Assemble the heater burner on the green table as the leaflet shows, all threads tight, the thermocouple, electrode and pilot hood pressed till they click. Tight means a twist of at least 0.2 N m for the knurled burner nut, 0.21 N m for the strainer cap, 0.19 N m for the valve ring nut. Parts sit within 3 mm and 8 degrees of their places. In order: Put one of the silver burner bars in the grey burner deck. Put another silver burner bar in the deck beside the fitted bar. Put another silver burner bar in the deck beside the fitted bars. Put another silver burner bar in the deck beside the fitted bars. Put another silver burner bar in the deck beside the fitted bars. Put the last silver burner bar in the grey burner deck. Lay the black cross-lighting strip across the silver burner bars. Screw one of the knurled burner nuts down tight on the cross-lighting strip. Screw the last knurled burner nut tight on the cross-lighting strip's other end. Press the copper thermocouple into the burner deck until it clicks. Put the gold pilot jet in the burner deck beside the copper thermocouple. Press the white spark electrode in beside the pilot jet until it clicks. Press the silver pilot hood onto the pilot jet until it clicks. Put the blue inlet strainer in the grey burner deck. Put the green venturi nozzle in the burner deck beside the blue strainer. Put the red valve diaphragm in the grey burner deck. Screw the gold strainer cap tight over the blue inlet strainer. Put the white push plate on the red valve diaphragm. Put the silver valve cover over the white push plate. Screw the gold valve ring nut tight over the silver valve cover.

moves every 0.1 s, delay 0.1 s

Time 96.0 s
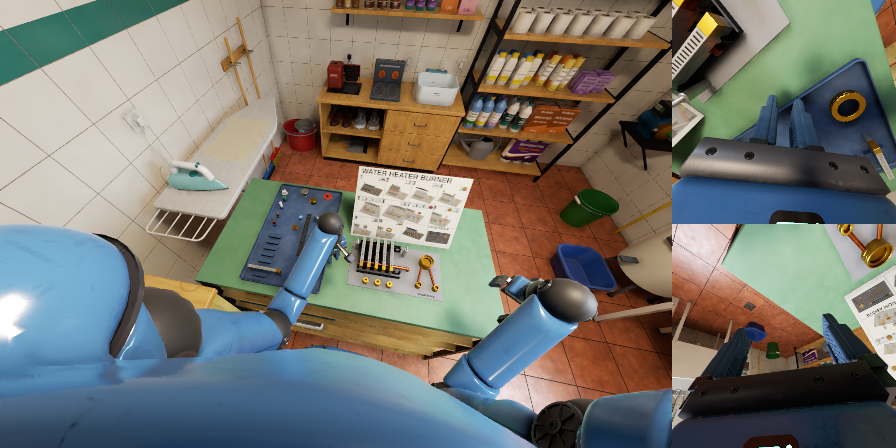C555 R624654297530590531429499571094e563652236 L496692342501600500417501444020e463650273

L436502494500477501500
L437502494500477501500
L437502494499477501500
L437501494499478501500
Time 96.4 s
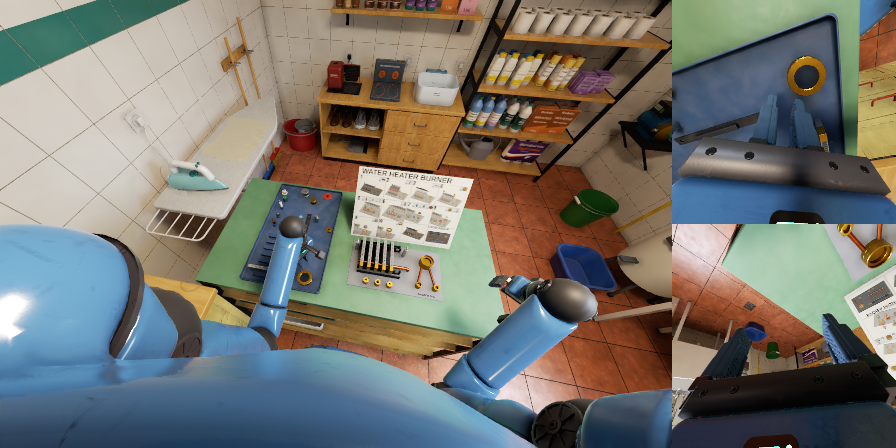C555 R624654297530590531429499571094e563652236 L469693339501600500441501419020e455652263

L438502495500478501500
L441502495500479501500
L450501495500482501500
L461501497500486501500
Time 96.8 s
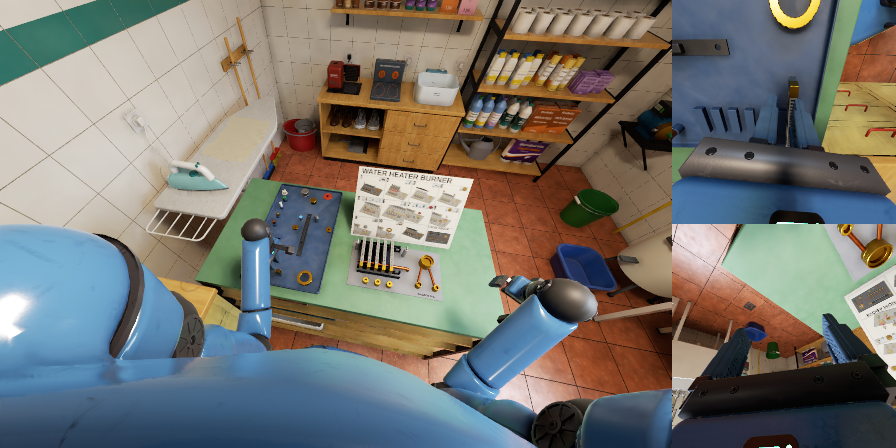C555 R624654297530590531429499571094e563652236 L443693337501600500470500405020e453652259

L476501499500491501500
L488501499500495501500
L495500500
hold
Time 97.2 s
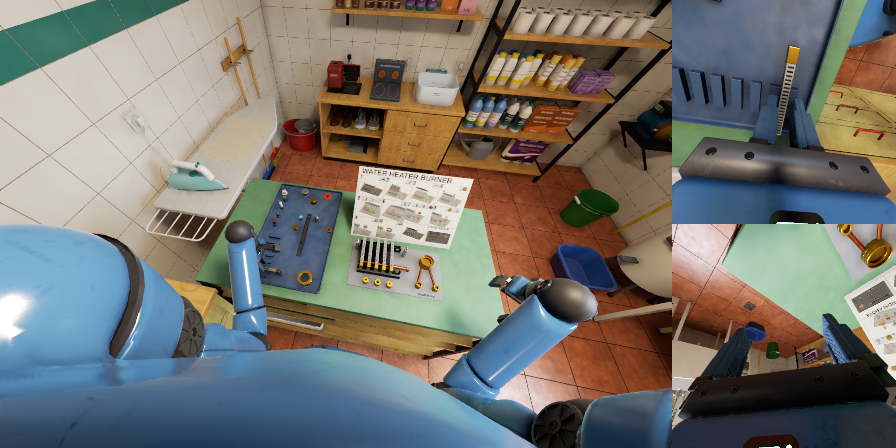C555 R624654297530590531429499571094e563652236 L434694336501600500482500402020e453652260

hold
hold
L500505500
L501511499500499500500
L501516499
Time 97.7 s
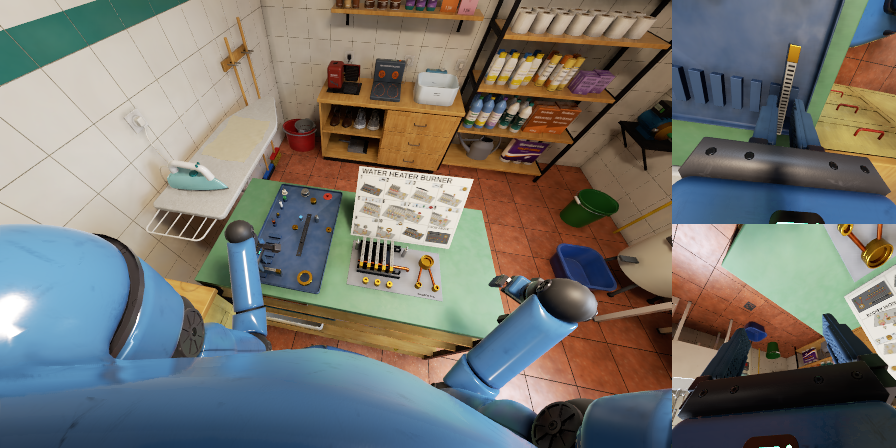C555 R624654297530590531429499571094e563652236 L433695336500600500481500402020e453652260

L501517500
L500513500
L500506500
hold
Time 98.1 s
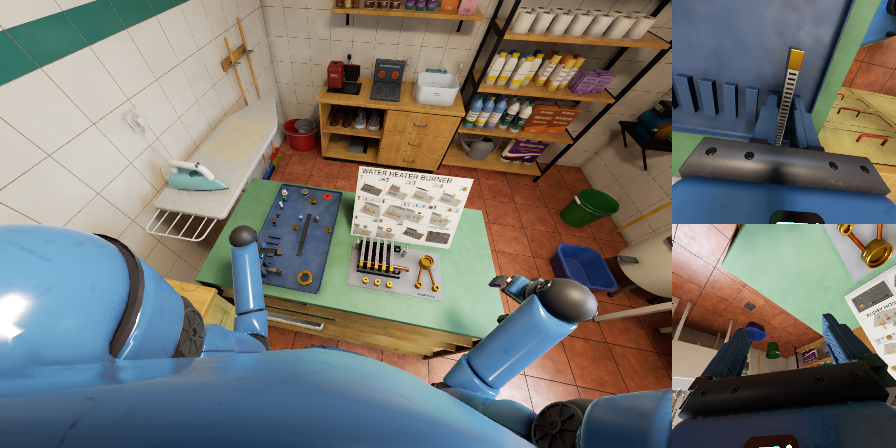C555 R624654297530590531429499571094e563652236 L434701336500600500482500402020e453652259

L500500500
hold
hold
L500500500500500500480
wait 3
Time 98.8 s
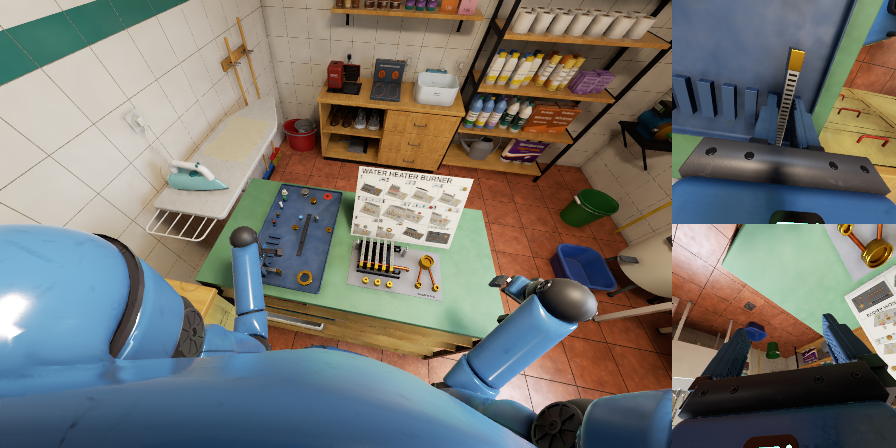C555 R624654297530590531429499571094e563652236 L434702336500600500482500402018e453652259

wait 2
L500499500
L500498500
L500494500
L500487500
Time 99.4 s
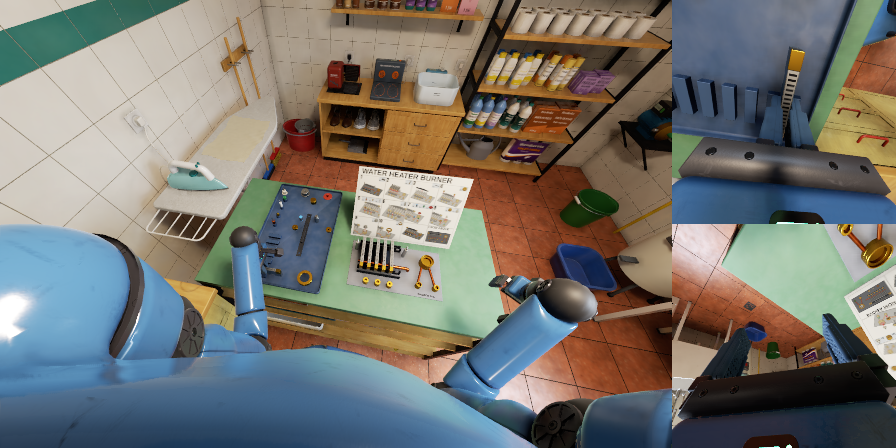C555 R624654297530590531429499571094e563652236 L434702336500600500482500402011e453652259

L504475500500501500500
L512462501500504500500
L526464502500509500500
L544480503499515500500
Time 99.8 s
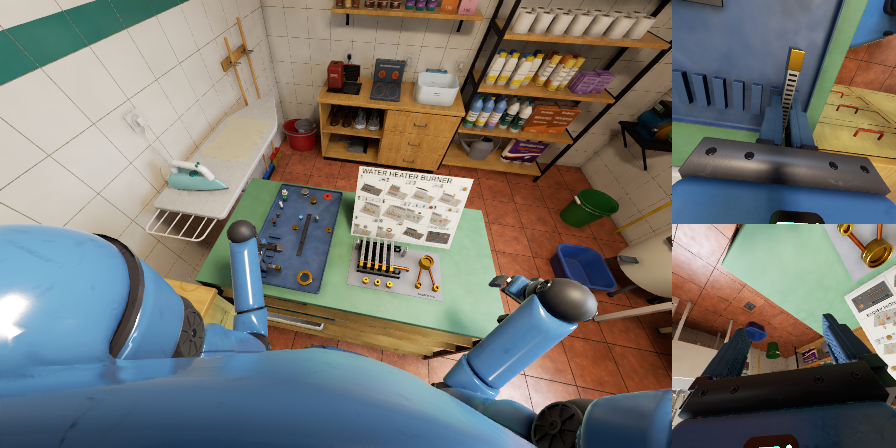C555 R624654297530590531429500571094e563652236 L436691336500600500480500402011e453652260

L557493504499520500500
L565498505500522500500
L568499506500523499500
L568499506500524499500
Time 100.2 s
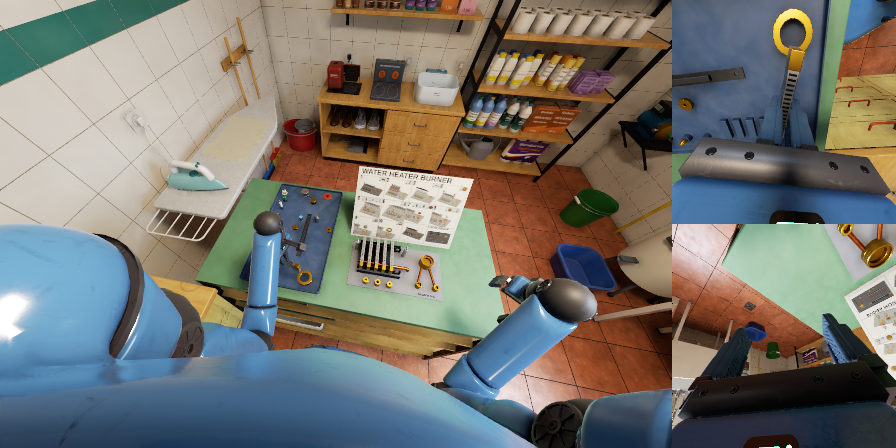C555 R624654297530590531430500571094e563652236 L459686338499600500454500411011e454652262

L568497506500524499500
L569496505500524499500
L569496505500524499500
L569498505500524499500
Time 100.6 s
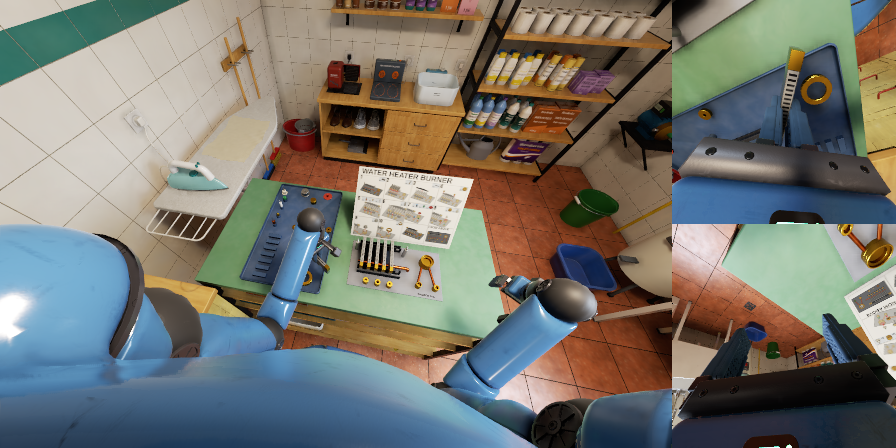C555 R624654297530590531430500571094e563652236 L489684341499600500426499433011e460651270

L569500506500523499500
L569500506500523499500
L568500506500524499500
L568500505500524499500
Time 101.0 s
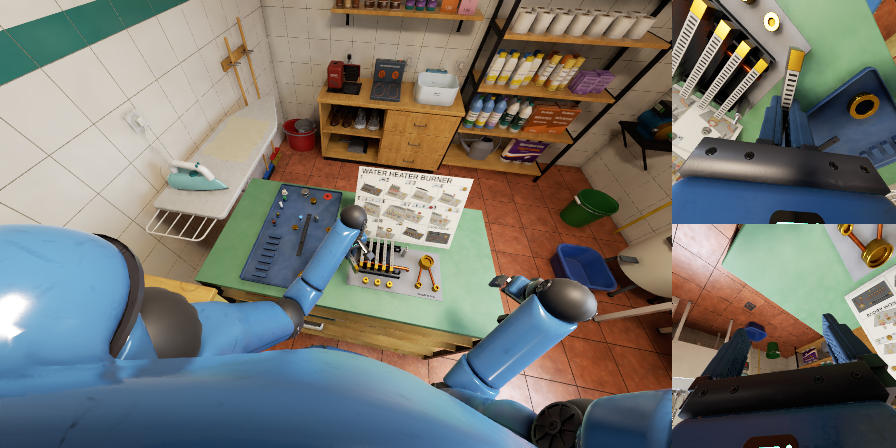C555 R624654297530590531430500571094e563652236 L519684343499600500407499463011e473646281

L568500505500524499500
L567500505500523499500
L560499505500521499500
L549499504500517499500
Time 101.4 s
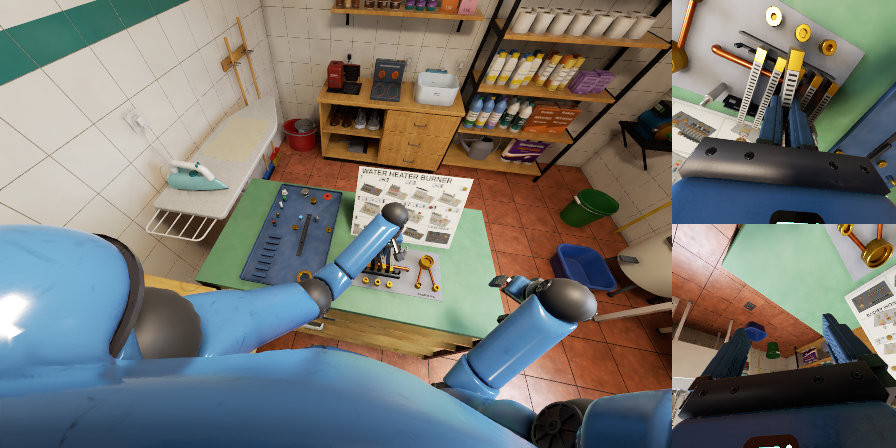C555 R624654297530590531430500571094e563652236 L548685346499600500400499498011e491636291

L534499503500512499500
L519499502501507500500
L507500501
L502500500
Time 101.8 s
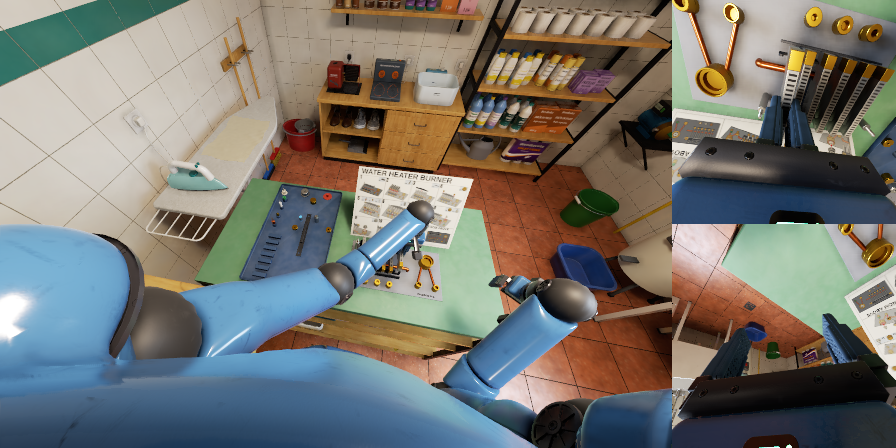C555 R624654297530590531429499571094e563652236 L563684347499600500401499517011e502627296

L500500500500500499500
hold
hold
L500506500
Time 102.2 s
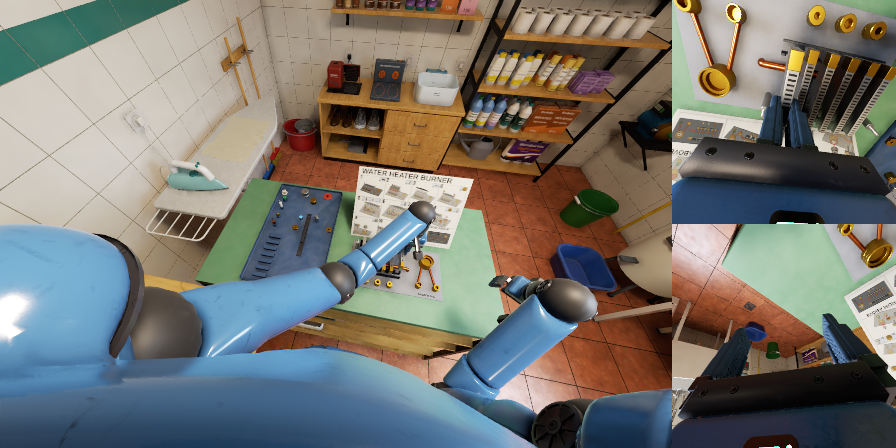C555 R624654297530590531429499571094e563652236 L564684347500600500402500517011e502626296

L500513499
L499520499
L499524500
L500521500500500500500
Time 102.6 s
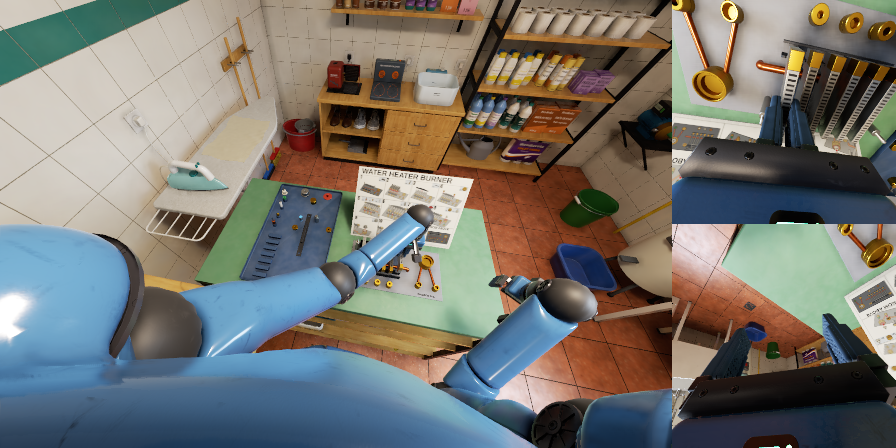C555 R624654297530590531429499571094e563652236 L564688347500600500402500517011e502626296

L500515500
L500509500
L500504500
hold
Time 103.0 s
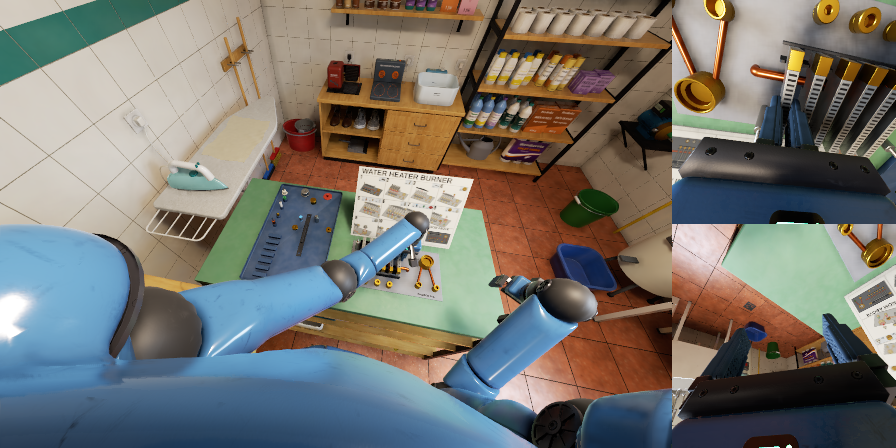C555 R624654297530590531429499571094e563652236 L564697347500600500402500517011e503625296

hold
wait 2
L500500500500500500510
L500500500500500500509
hold
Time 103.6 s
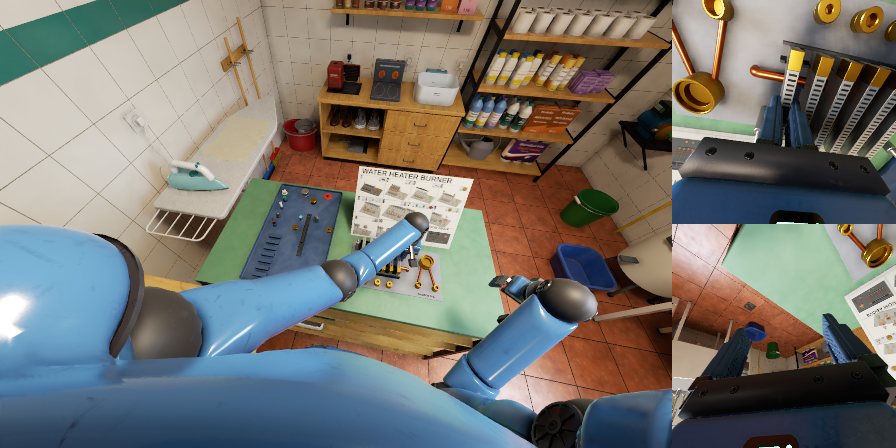C555 R624654297530590531429499571094e563652236 L564698347500600500402500517011e503625297

hold
hold
hold
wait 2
L500495499
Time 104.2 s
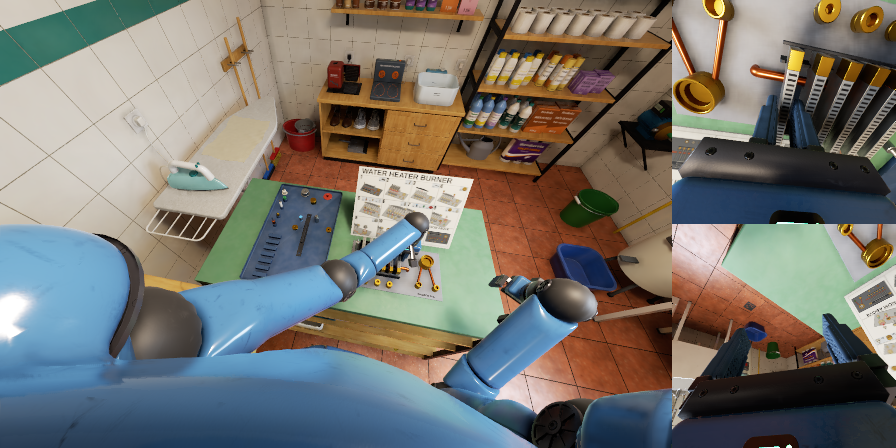C555 R624654297530590531429499571094e563652236 L564698347500600500402500517020e503625297

L500487499
L498484500
L497486501
L489491502
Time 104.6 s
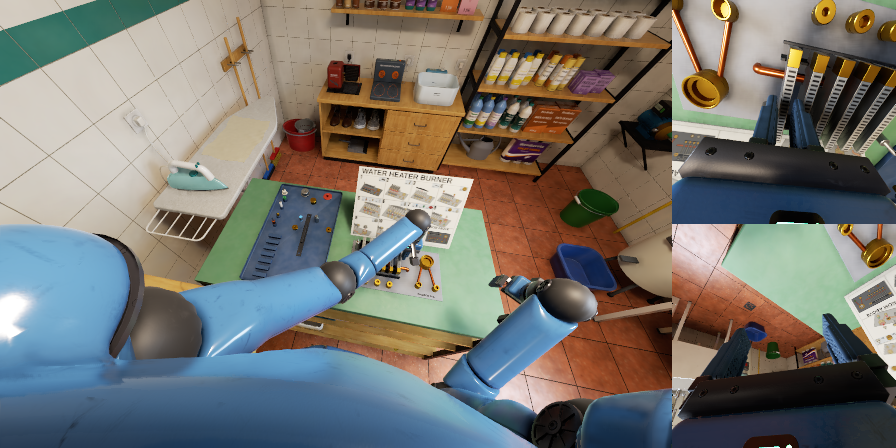C555 R624654297530590531429499571094e563652236 L564693347500600500402500517020e503626296

L475497505
L460500509
L447500512499499500500
L440501513
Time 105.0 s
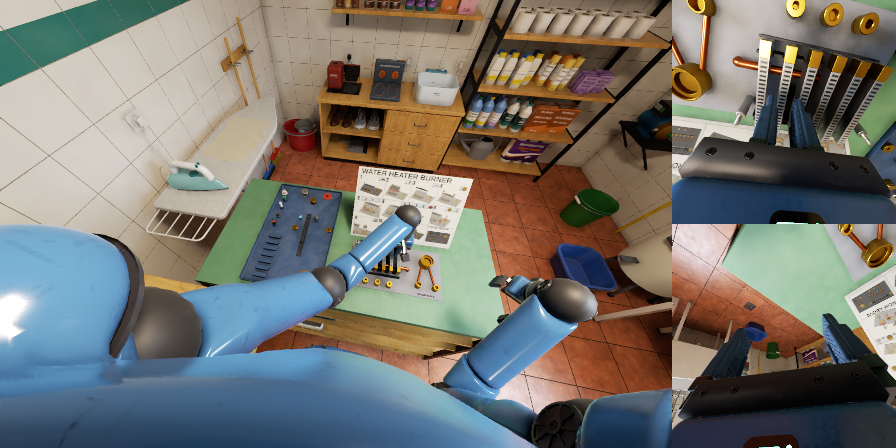C555 R624654297530590531429499571094e563652236 L554691349500600500402500517020e495632294

L438503513500499500500
L438503513
L438503514500499501500
L438504514
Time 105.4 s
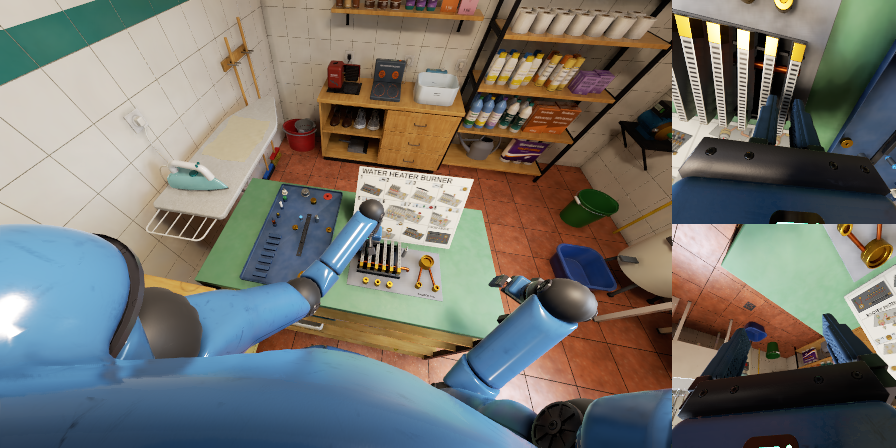C555 R624654297530590531429499571094e563652236 L531692354501600500401501516020e480641291

L439505514500499501500
L438504514
L438503514500499501500
L439504513
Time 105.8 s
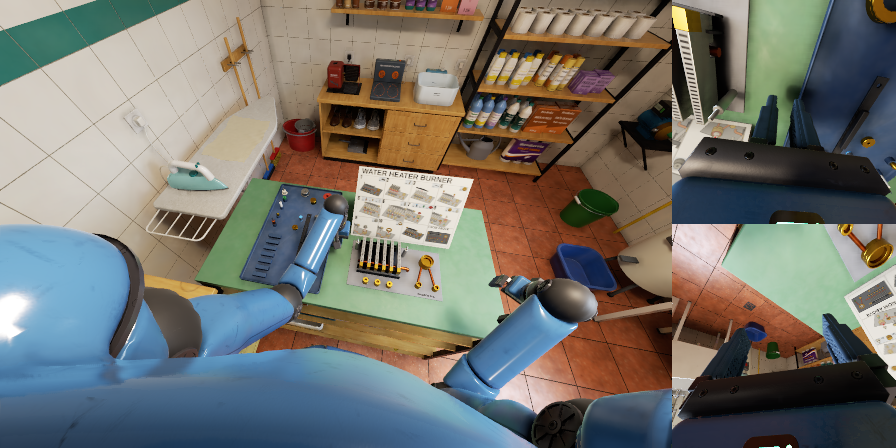C555 R624654297530590531429499571094e563652236 L503693360500600500401500515020e468645288

L440504513500499500500
L446504512
L456503510500499501500
L470502507
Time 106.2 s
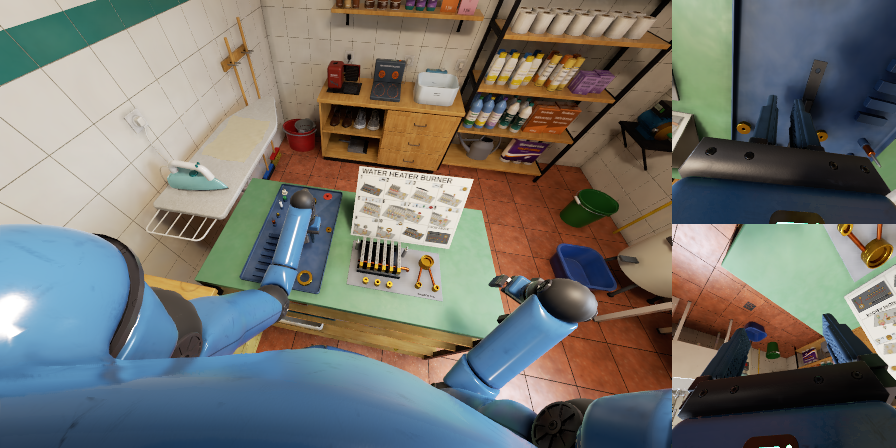C555 R624654297530590531429499571094e563652236 L474695367501600500401501514020e460646288

L484501504
L494500502
hold
hold
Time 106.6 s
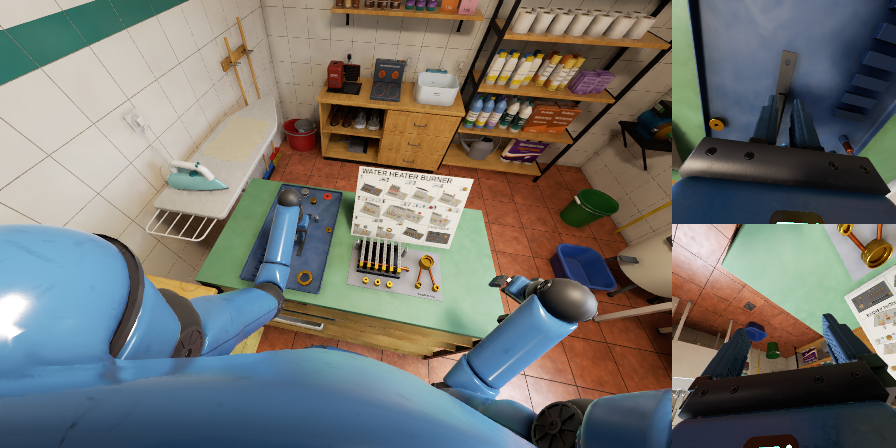C555 R624654297530590531429499571094e563652236 L465696369500600500401500513020e457645290

hold
hold
L501505508
L503510518
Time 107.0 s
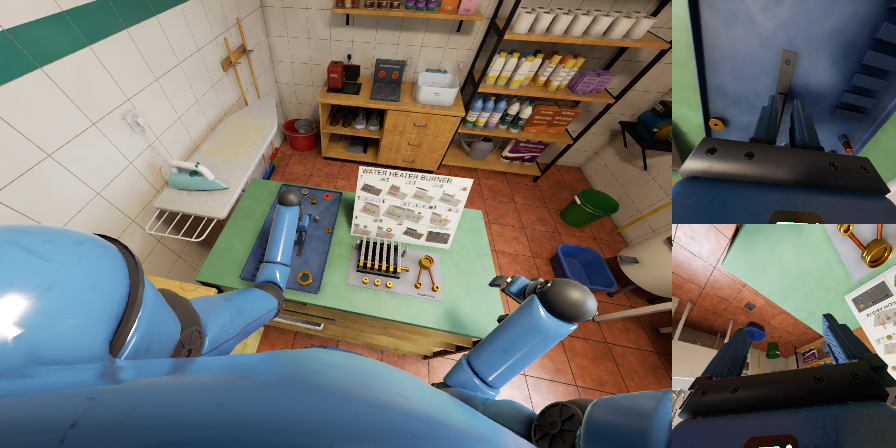C555 R624654297530590531429499571094e563652236 L465696369500600500401500513020e457645290

L506515528500501500500
L507520532
L505520522
L502516508
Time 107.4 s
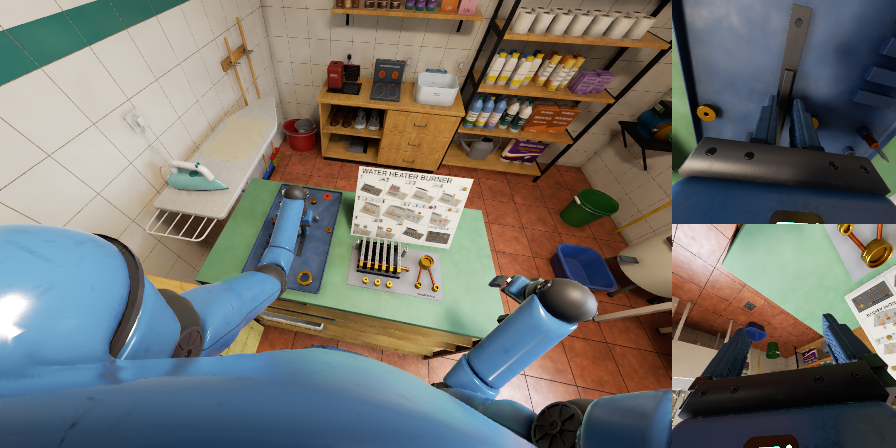C555 R624654297530590531429499571094e563652236 L467704381500600499401500514020e459640300

L500510500
L499504498
L500501499
hold
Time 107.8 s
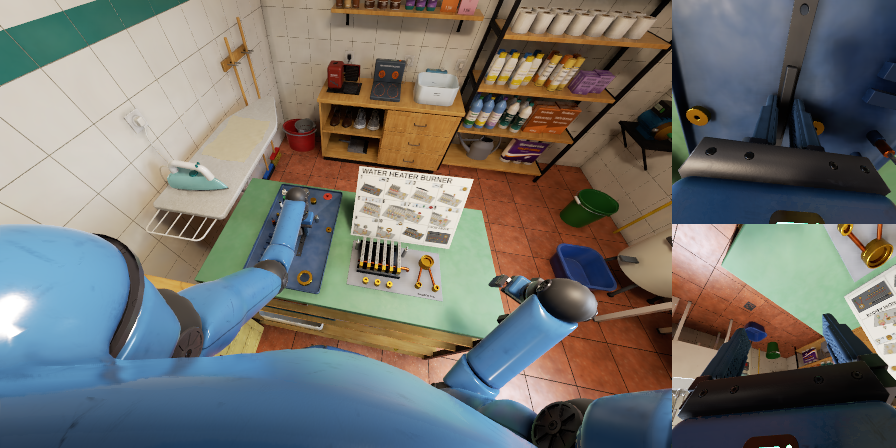C555 R624654297530590531429499571094e563652236 L468708381500600499401500514020e459639303

hold
hold
L500500500500500500480
hold
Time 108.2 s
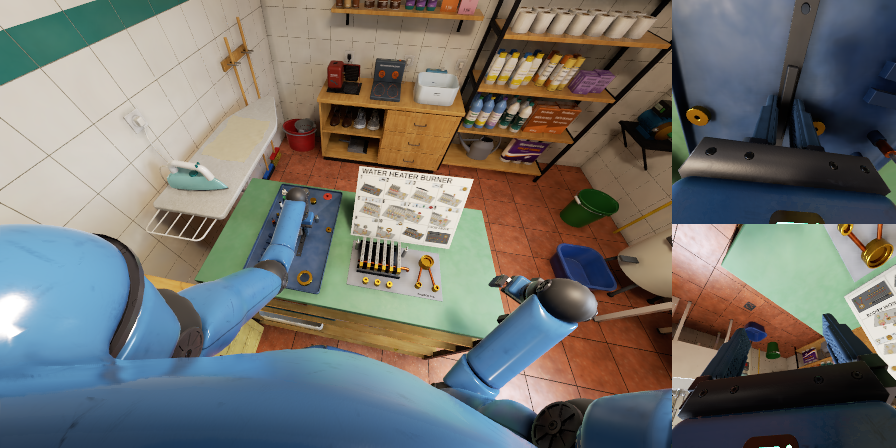C555 R624654297530590531429500571094e563652236 L468708381500600500401500514020e459639303

hold
hold
hold
hold
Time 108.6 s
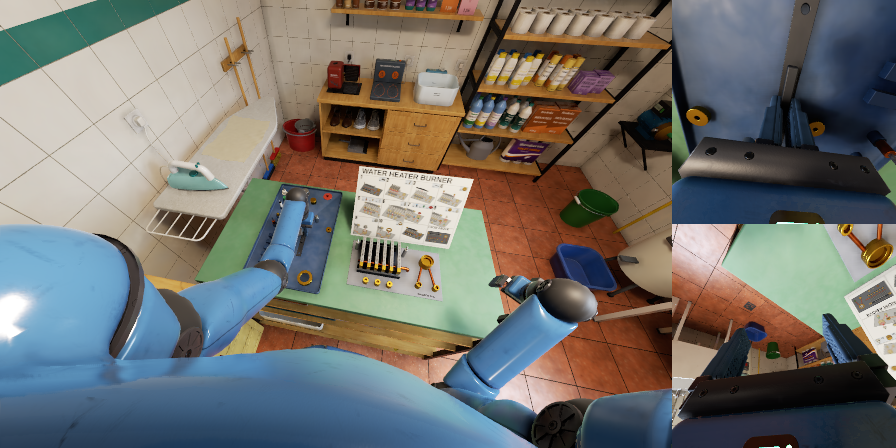C555 R624654297530590531429499571094e563652236 L468708381500600500401500514011e459639303

hold
L499499499
L499497499
L500490500
L501481499500501500500
L507465494500504500500
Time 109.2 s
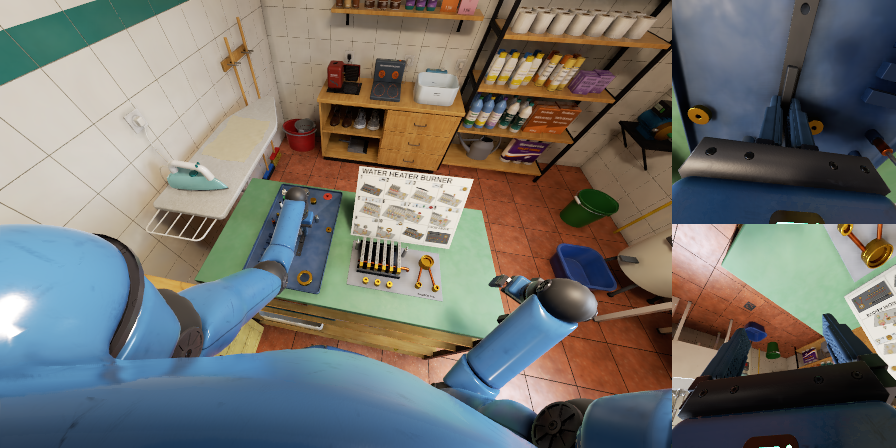C555 R624654297530590531429500571094e563652236 L468706381500600500401500514011e459639302

L515454486500509500500
L529457474500519500500
L542468464500528500500
L552481462499533500500
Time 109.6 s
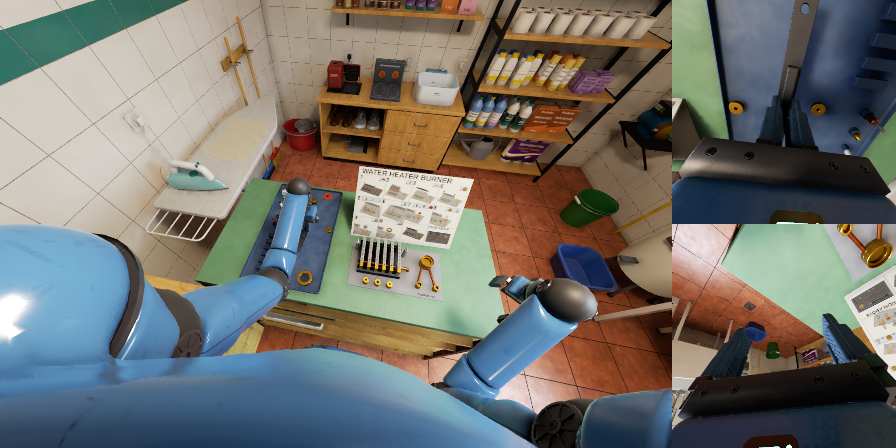C555 R624654297530590531429500571094e563652236 L472691377500600500403500524011e461642296

L558493464499536500500
L561499470499537500500
L563500477499537500500
L565500484500537499500
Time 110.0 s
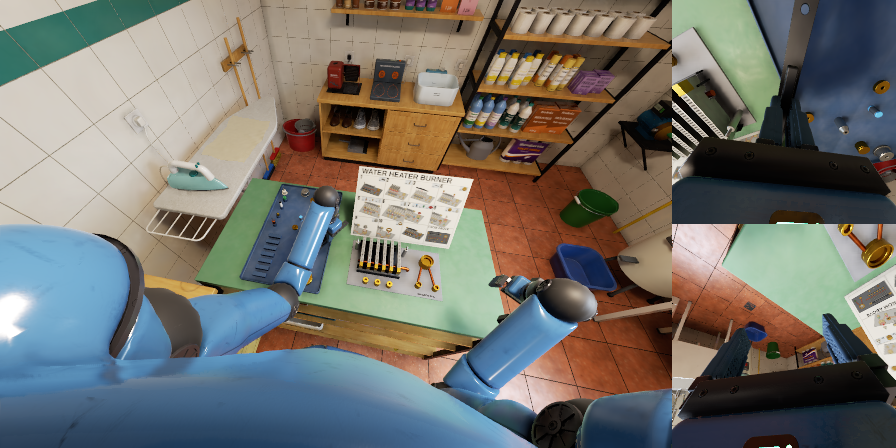C555 R624654297530590531430500571094e563652236 L499685360499600500432499573011e468645289

L567500490500537499500
L568499497500536499500
L567499502500534499500
L558499505500529499500
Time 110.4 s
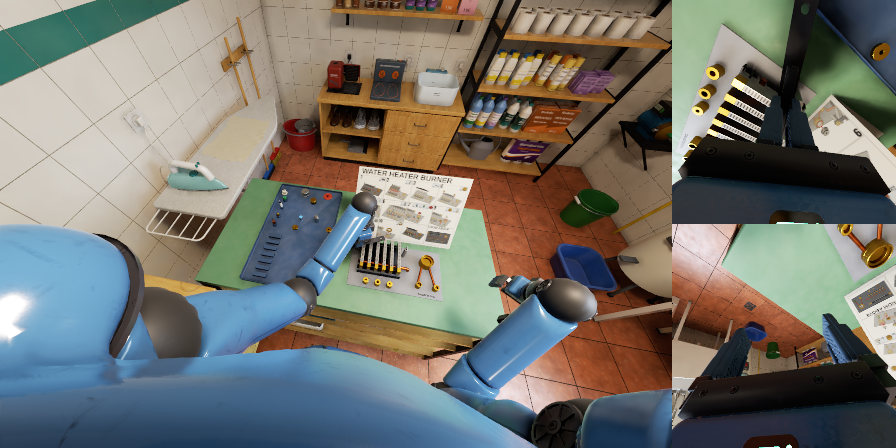C555 R624654297530590531430500571094e563652236 L524685356499600500474500597011e481640292

L545499507500523499500
L528499506500514499500
L513498503500507500500
L504499501
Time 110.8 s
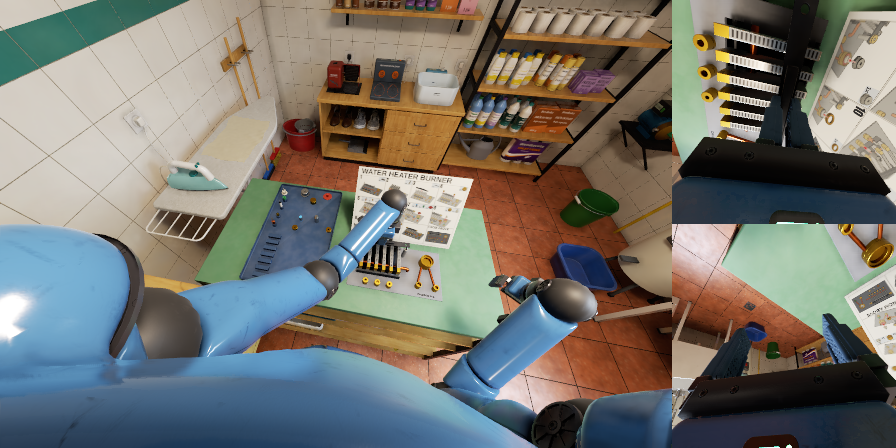C555 R624654297530590531429499571094e563652236 L547685358500600500515500599011e493630299

hold
hold
hold
L501504500
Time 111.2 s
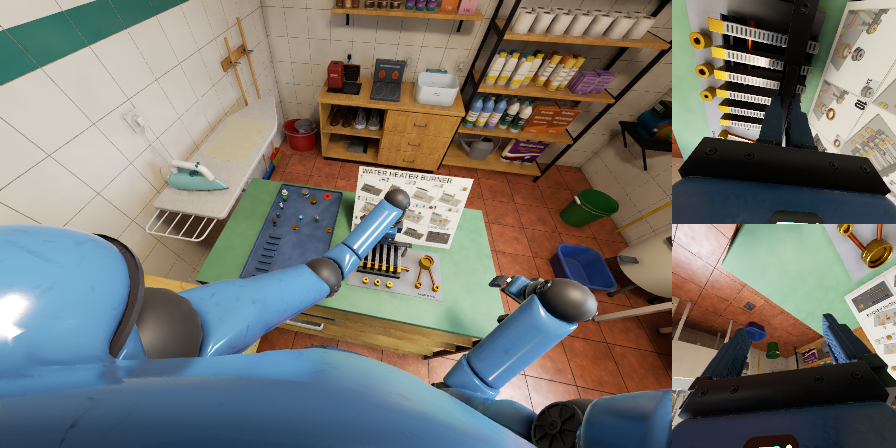C555 R624654297530590531429500571094e563652236 L548685359500600500517501598011e495629300

L501509501
L500508501
L499505500
L499502499501500500500
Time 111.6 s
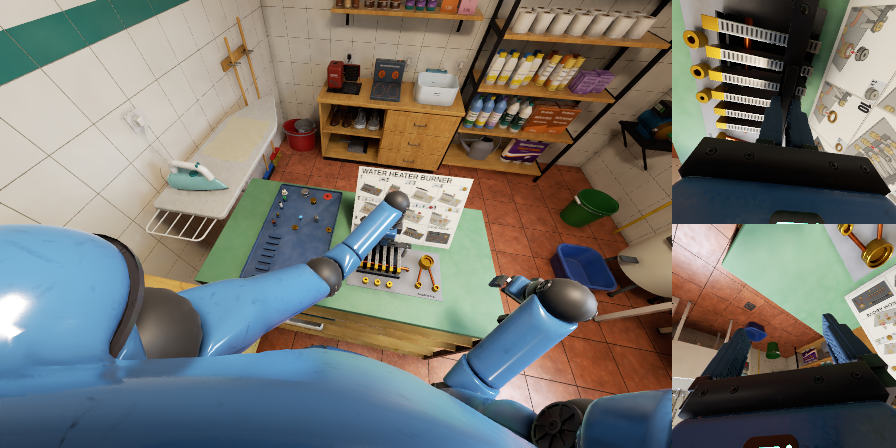C555 R624654297530590531429499571094e563652236 L549688359500600499517501598011e495629300

L499501500
L500500500500500500500
hold
hold
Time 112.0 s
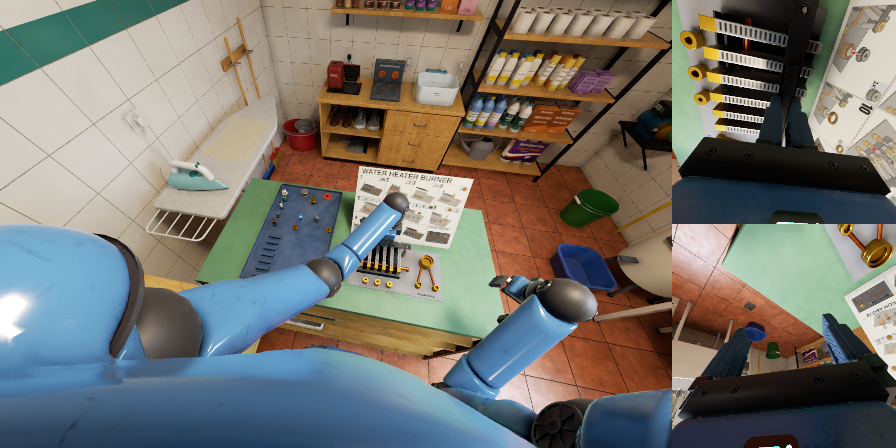C555 R624654297530590531429499571094e563652236 L548689359500600500517500598011e494629300

L500501500
L500503500
L500506500
L500507500
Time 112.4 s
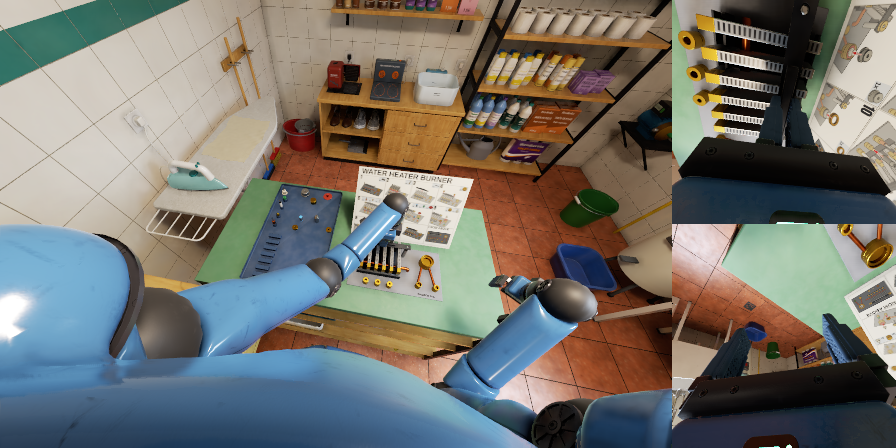C555 R624654297530590531429499571094e563652236 L548690359500600500517500598011e494629300

L500506500
L500504500
hold
hold
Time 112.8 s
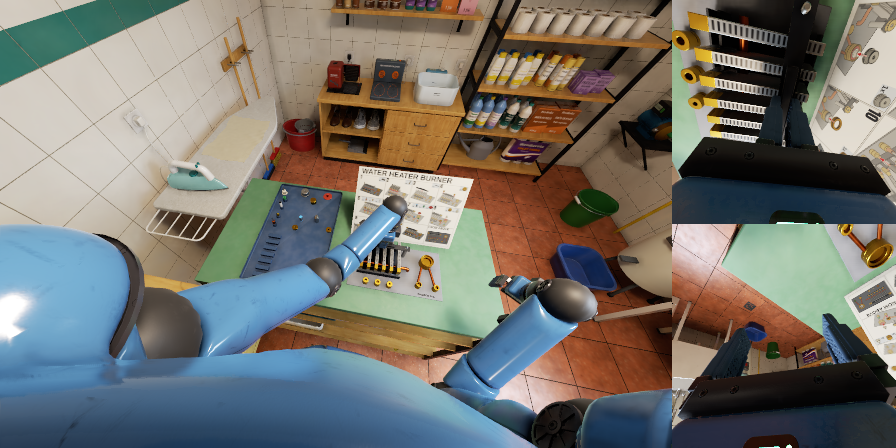C555 R624654297530590531429499571094e563652236 L548692359500600500518500598011e494629300

hold
L500500500500500500527
hold
hold
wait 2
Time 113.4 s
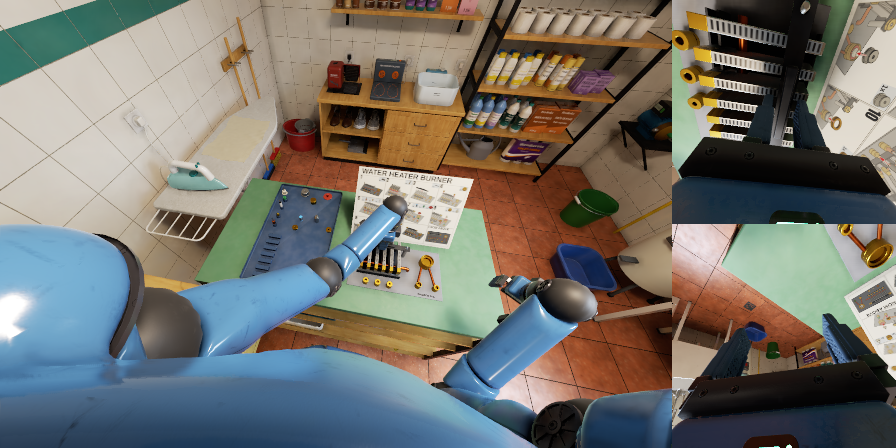C555 R624654297530590531429499571094e563652236 L549692359500600500518500598035e495629300

L499500499
L498495500500498500500
L497487501500495500500
L491484504500486500500
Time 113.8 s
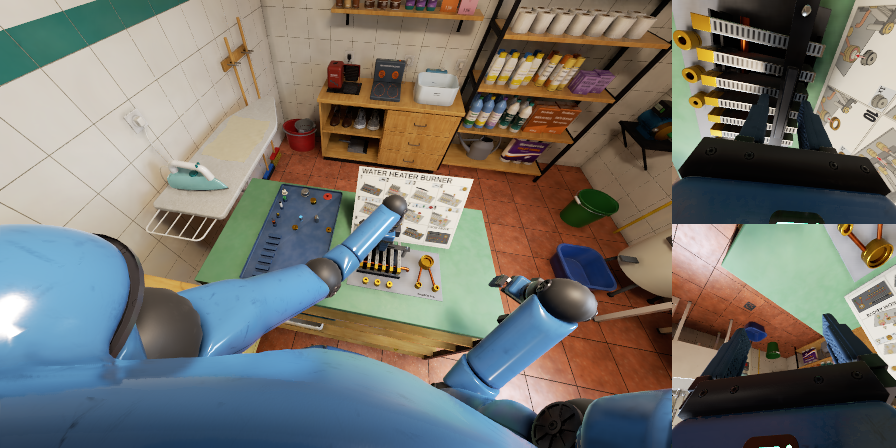C555 R624654297530590531429499571094e563652236 L548691359500600500515500599038e494629300

L482487507500472500500
L473492509500459500500
L467497509500451500500
L464500509500447500500
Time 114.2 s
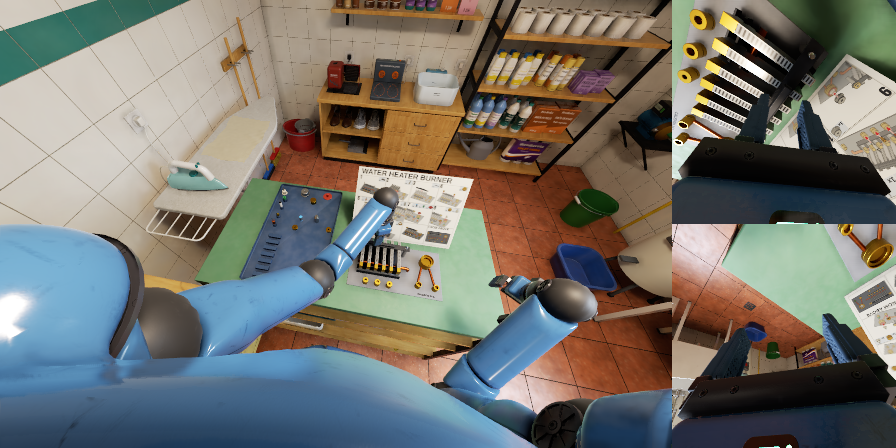C555 R624654297530590531429499571094e563652236 L539686362500600500467500595038e490632300

L463500508500446500500
L463500508500446500500
L463502508500445500500
L464505509500445501500
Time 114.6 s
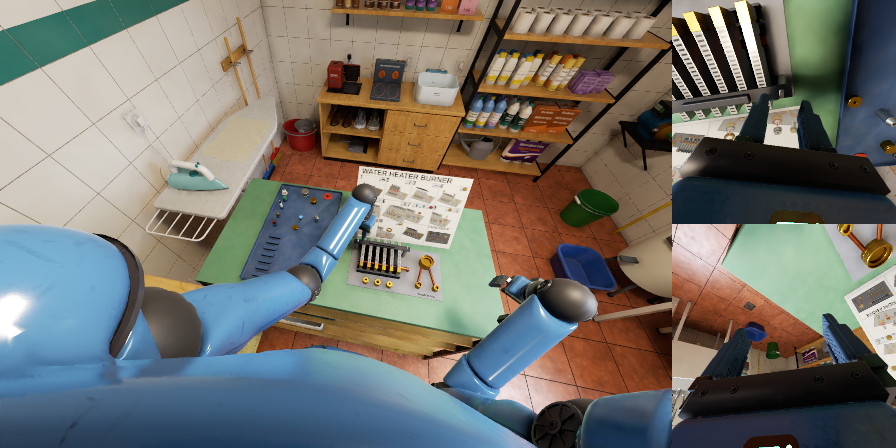C555 R624654297530590531429499571094e563652236 L523686366501600500408500540038e481636298

L464507511500445501500
L466509514500445500500
L468510517500446500500
L470511520500447500500
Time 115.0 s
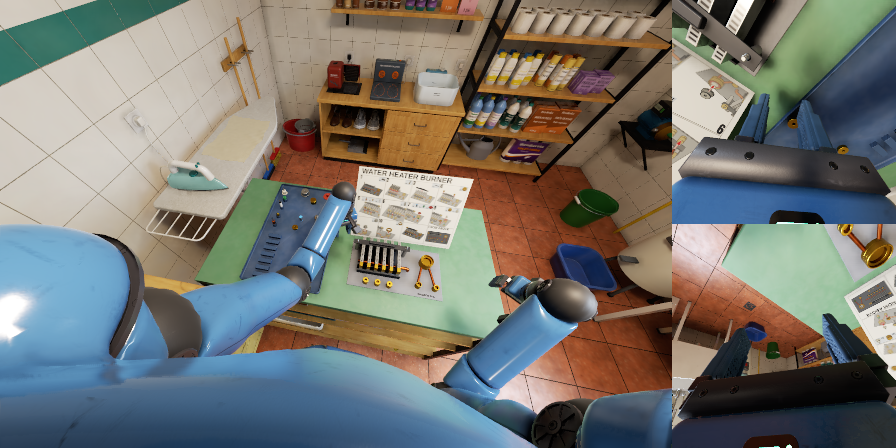C555 R624654297530590531429499571094e563652236 L507690371500600500409500459038e474638299

L472510525500447500500
L477509526500452500500
L483508524501461500500
L490506518501473500500
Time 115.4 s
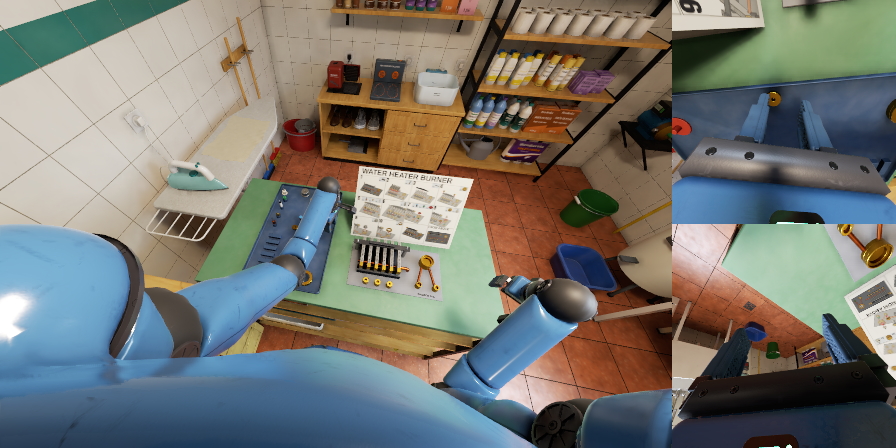C555 R624654297530590531429499571094e563652236 L497694380500600499455499411038e471635305

L495503510500486500500
L498501504500494500500
hold
hold
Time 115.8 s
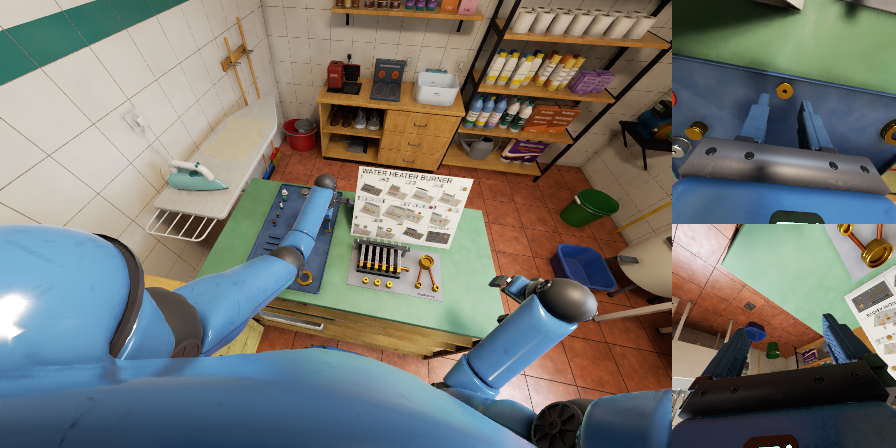C555 R624654297530590531429499571094e563652236 L494696386500600500482500402038e470632310

hold
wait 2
L500500499
hold
hold
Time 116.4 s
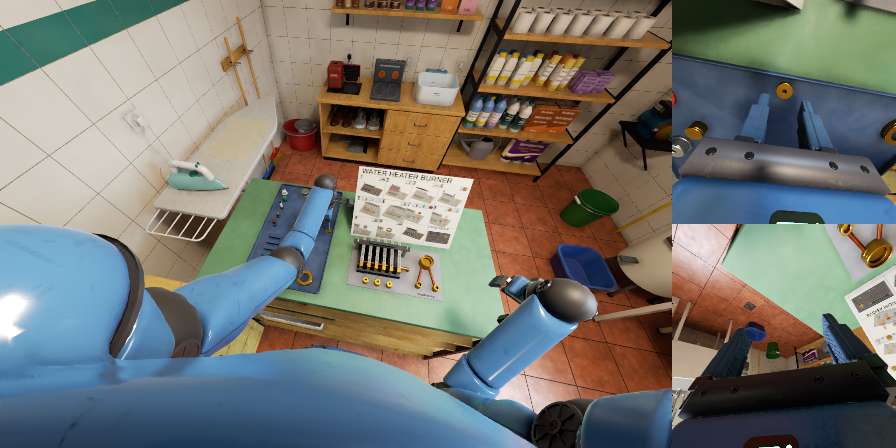C555 R624654297530590531429499571094e563652236 L494696386500600500481500402038e470632309

hold
L500505500500500500494
L500511500
L499517500
L499521500
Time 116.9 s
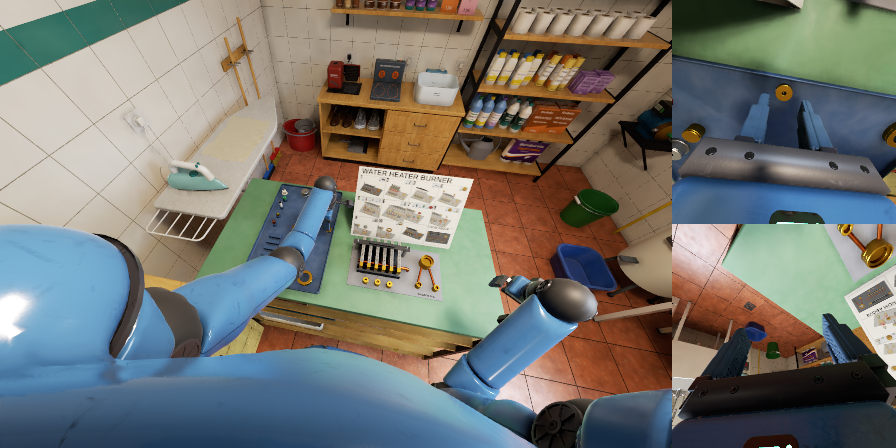C555 R624654297530590531429499571094e563652236 L494698386500600500481500402038e470632310

L500521500
L500517500
L500511500
L500505500
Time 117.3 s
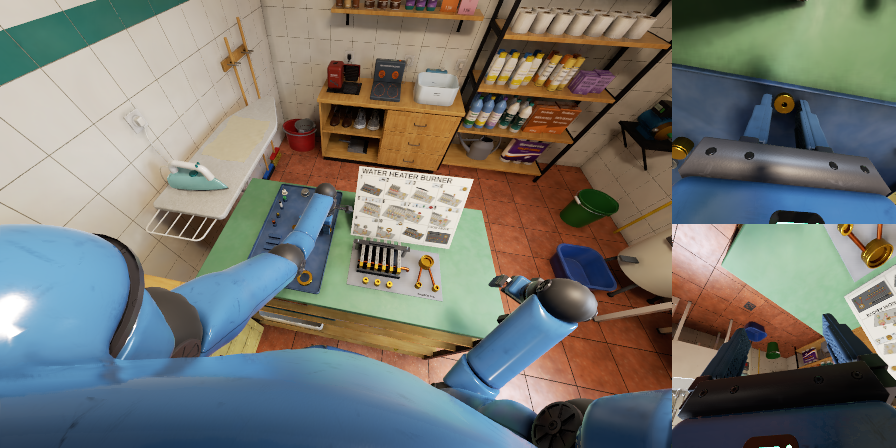C555 R624654297530590531429499571094e563652236 L494707386500600499481499402032e471631311

hold
L500500500
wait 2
L500500500500500501468
hold
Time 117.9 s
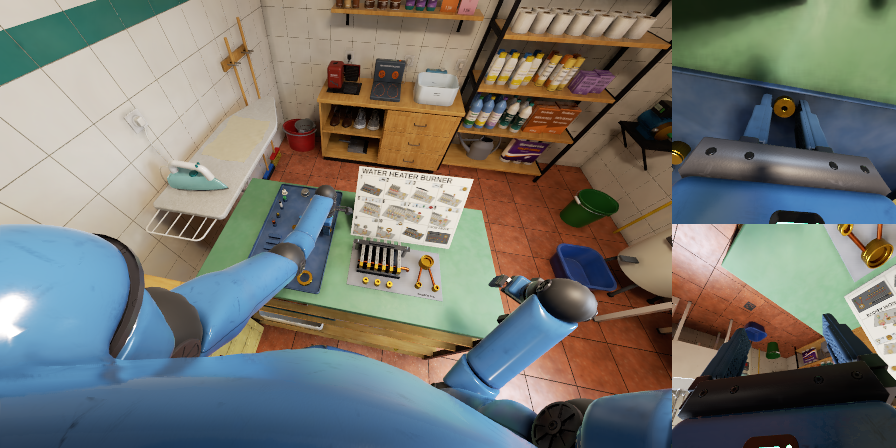C555 R624654297530590531429499571094e563652236 L494709386500600500481500402032e471631311

hold
hold
hold
hold
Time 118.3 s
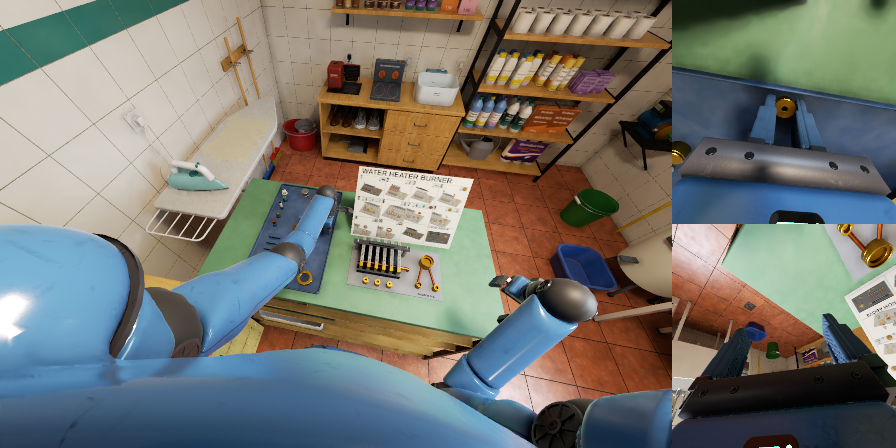C555 R624654297530590531429499571094e563652236 L494709386499600500481500402023e471630312

hold
L500499499
L500497499
L500490500
L502481499500498500500
L509466493500491500500
